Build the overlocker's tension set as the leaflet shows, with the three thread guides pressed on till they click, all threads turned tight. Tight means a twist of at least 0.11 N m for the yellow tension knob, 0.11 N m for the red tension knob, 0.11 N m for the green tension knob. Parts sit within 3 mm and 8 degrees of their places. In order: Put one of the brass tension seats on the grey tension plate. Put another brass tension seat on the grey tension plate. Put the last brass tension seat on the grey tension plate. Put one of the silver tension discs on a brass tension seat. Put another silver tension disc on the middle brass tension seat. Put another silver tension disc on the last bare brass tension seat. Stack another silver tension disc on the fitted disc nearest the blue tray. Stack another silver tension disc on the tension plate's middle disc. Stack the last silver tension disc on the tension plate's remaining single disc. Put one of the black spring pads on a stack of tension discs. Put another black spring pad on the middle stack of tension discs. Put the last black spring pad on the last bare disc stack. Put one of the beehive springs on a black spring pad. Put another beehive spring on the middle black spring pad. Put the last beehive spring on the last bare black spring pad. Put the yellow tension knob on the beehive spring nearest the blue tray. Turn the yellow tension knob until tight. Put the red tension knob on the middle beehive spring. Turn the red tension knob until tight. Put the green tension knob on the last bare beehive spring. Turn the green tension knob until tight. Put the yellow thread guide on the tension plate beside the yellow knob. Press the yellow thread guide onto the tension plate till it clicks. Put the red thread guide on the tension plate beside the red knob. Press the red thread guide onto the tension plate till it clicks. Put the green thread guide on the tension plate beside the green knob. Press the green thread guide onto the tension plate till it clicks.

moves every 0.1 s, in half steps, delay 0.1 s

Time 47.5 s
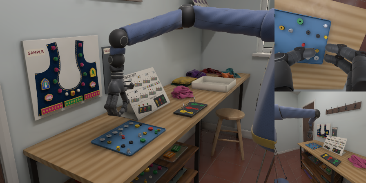C515 R475601528499599490452491413022t500477658i515521660m485521660e568488587

R495494508508500501500e487484483
R496494506508500501500
R498496504508498501500
R498496502506498500500
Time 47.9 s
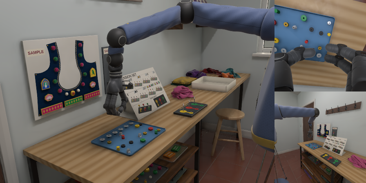C515 R474601530500600496452496412022t500477658i515521660m485521660e565484583

R498496502504500498500
R498496504504500498500e493492489
hold
R500496498
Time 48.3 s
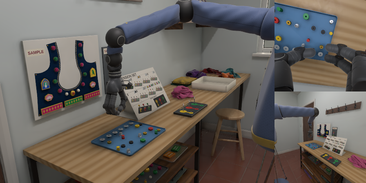C515 R473600532500600499453500412022t500477658i515521660m485521660e564482581

hold
hold
hold
R496508500502500502500
R490522501
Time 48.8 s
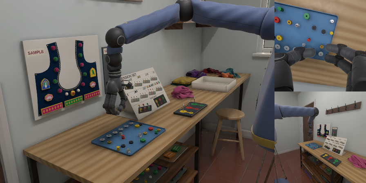C515 R473600532500600500453500412022t500477658i515521660m485521660e564481581

R484534501
R478544502
R471556506
R469564508e472546478
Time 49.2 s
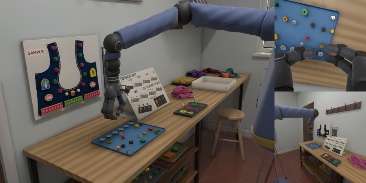C515 R470608533500600500453500412022t500477658i515521660m485521660e561486579

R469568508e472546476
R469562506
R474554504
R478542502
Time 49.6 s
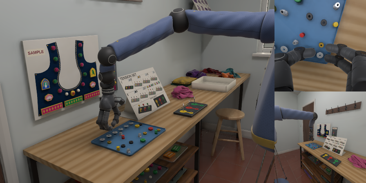C515 R463623535500600500453500412022t500477658i515521660m485521660e555496574

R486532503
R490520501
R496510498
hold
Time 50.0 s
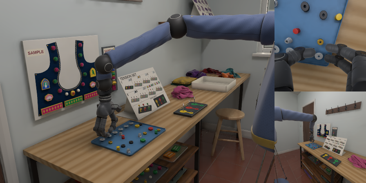C515 R459631536500600500453500412022t500477658i515521660m485521660e553502572

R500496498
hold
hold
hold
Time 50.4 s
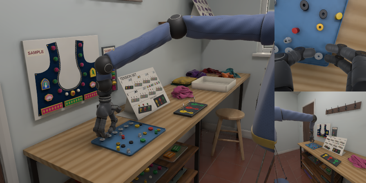C515 R459631536500600500453500412022t500477658i515521660m485521660e553502572

R510498495500508500500
R521500490500514500500
R529502486500522500500
R533502487500528500500
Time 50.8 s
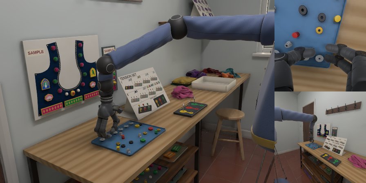C515 R462631535500600500446500416022t500477658i515521660m485521660e554503573

R533502487500530500500e514512519
R533502485500528500500
R527500486500522498500
R521500490500514498500
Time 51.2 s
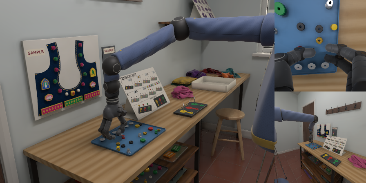C515 R469632533499600501429500429022t500477658i515521660m485521660e558505578

hold
hold
R500498498500500500500
hold
R502500498
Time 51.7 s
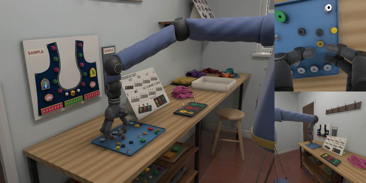C515 R470632532500600500426500432022t500477658i515521660m485521660e558506579

R502516498
R500534498
R500540496
R500532496
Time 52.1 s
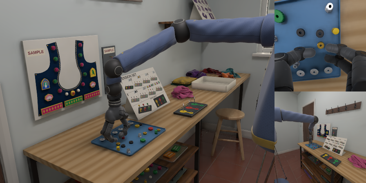C515 R471636532500600500426500432022t500477658i515521660m485521660e558509579

R500516496
hold
hold
hold
